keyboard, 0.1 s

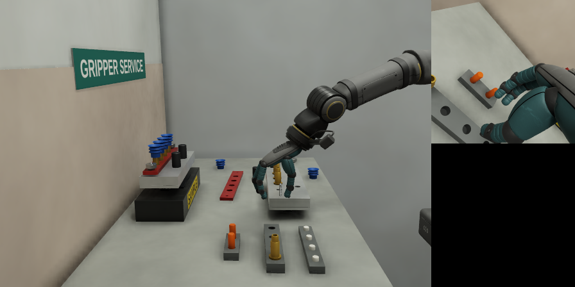R 120 283 855, 0 100 0, -100 0 9, 37, tips 12 15 105, 20 64 106, 6 64 105. Base. Camera 413, -1 20 98, 100 3 0

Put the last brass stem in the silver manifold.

> a3 f7 s16
